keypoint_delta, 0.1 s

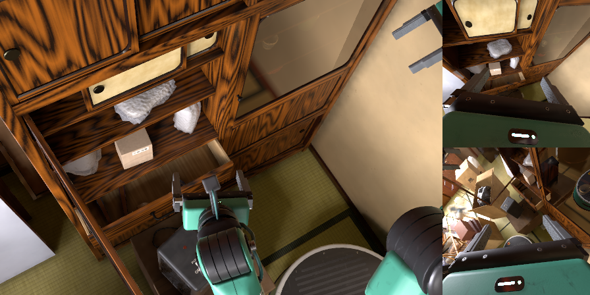R 489 881 643, -71 66 -25, -4 31 95, 110. L 56 891 331, -9 58 81, 100 3 9, 110. Camera 1581, 8 91 41, 100 -9 0

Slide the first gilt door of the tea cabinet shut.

R500520499501500501500499501 L500520499500500501500500501
